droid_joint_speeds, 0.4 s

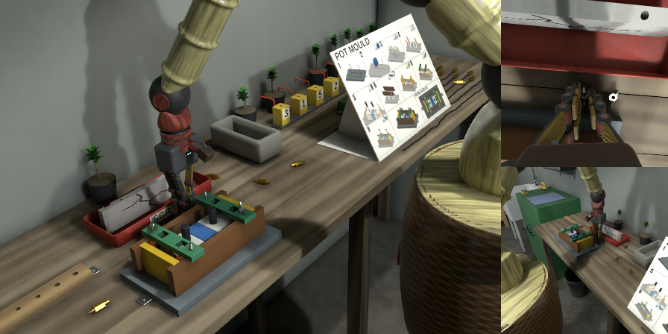R joints 0 46 10 92 0 33 14, 663 0 23, 0 0 -100, -25 -97 0, 11. Torso joints 248. Camera 144 901 693, 32 -81 -49, -94 -33 -7

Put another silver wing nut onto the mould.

[0.00, -0.12, -0.03, 0.05, 0.00, 0.10, 0.00, 1.00, 0.000]
